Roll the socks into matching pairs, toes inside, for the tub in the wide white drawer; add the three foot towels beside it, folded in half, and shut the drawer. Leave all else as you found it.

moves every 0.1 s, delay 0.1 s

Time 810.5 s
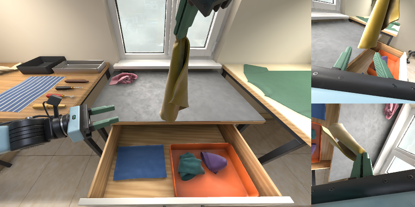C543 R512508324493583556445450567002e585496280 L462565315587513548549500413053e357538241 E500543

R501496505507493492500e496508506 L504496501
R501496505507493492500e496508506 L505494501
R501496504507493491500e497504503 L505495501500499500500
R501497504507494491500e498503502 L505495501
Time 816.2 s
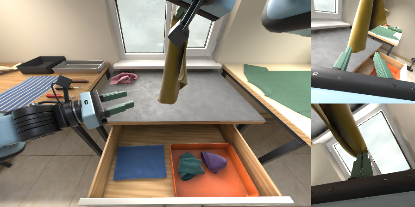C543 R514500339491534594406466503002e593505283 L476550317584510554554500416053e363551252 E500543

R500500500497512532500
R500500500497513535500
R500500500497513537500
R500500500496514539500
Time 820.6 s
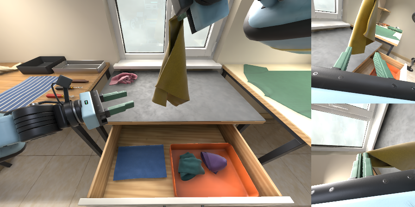C543 R514500339491534594543586473002e588516288 L476551317584510554554500416053e363551252 E500543

hold
hold
hold
hold
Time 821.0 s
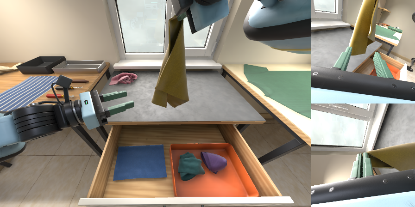C543 R514500339491534594543586473002e588516288 L476551317584510554554500416053e363551252 E500543

hold
hold
hold
hold
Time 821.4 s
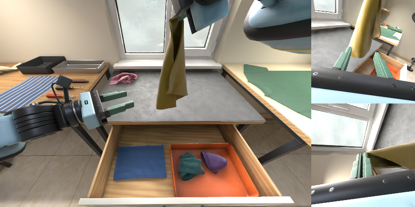C543 R514500339491534594543586473002e588516288 L476551317584510554554500416053e363551252 E500543

hold
hold
hold
hold
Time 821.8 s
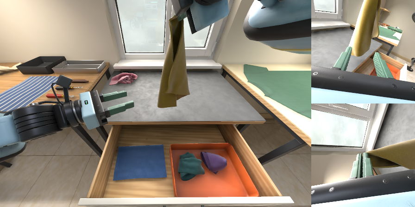C543 R514500339491534594543586473002e588516288 L476551317584510554554500416053e363551252 E500543

hold
hold
hold
hold
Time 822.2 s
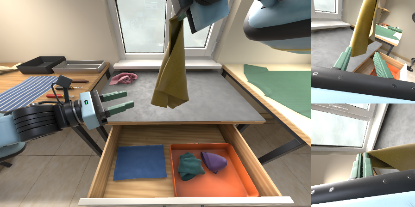C543 R514500339491534594543586473002e588516288 L476551317584510554554500416053e363551252 E500543

hold
hold
hold
hold
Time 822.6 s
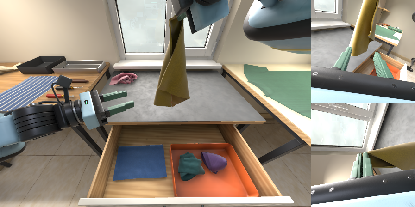C543 R514500339491534594543586473002e588516288 L476551317584510554554500416053e363551252 E500543

hold
hold
hold
hold
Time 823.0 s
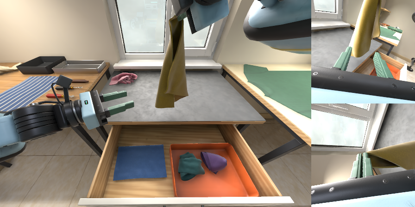C543 R514500339491534594543586473002e588516288 L476551317584510554554500416053e363551252 E500543

hold
hold
hold
hold
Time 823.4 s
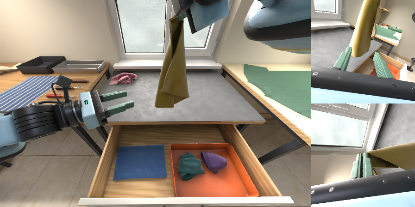C543 R514500339491534594543586473002e588516288 L476551317584510554554500416053e363551252 E500543

hold
hold
hold
hold
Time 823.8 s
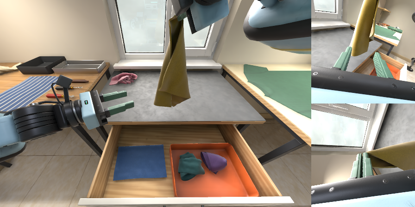C543 R514500339491534594543586473002e588516288 L476551317584510554554500416053e363551252 E500543

hold
hold
hold
hold
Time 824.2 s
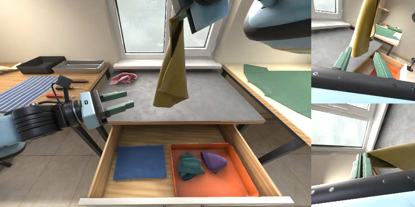C543 R514500339491534594543586473002e588516288 L476551317584510554554500416053e363551252 E500543

hold
hold
hold
hold
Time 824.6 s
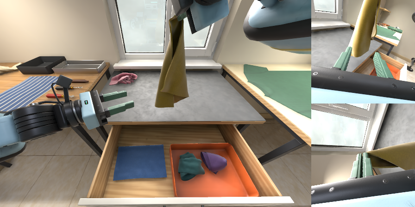C543 R514500339491534594543586473002e588516288 L476551317584510554554500416053e363551252 E500543

hold
hold
hold
hold
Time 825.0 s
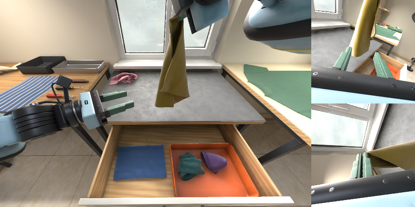C543 R514500339491534594543586473002e588516288 L476551317584510554554500416053e363551252 E500543

hold
hold
hold
hold
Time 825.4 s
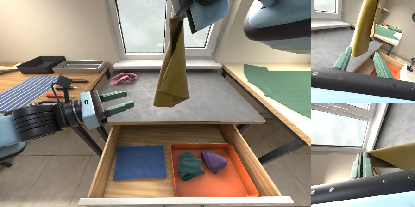C543 R514500339491534594543586473002e588516288 L476551317584510554554500416053e363551252 E500543

hold
hold
hold
hold
